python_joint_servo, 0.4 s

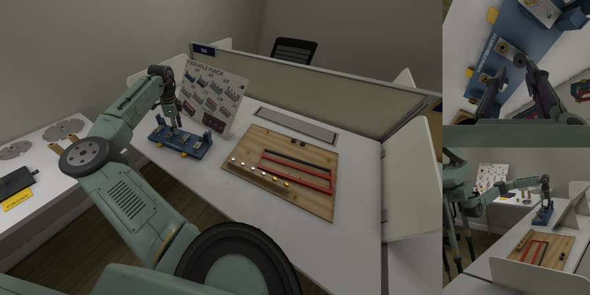R joints -72 95 83 76 -93 -97 67, 728 342 75, 0 0 -100, 94 33 0, 38. Torso joints 566. Base. Head 12 48. Camera 233 16 543, 65 14 -74, 21 -98 0
arm.servo_j([-1.260, 1.662, 1.456, 1.318, -1.630, -1.700, 1.165])
arm.gripper.move(0.038)
torso.move(0.566)
base.move(0.000, 0.000, 0.000)
head.move(0.208, 0.838)

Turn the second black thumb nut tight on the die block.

arm.servo_j([-1.292, 1.677, 1.476, 1.240, -1.641, -1.692, 1.272])
torso.move(0.564)
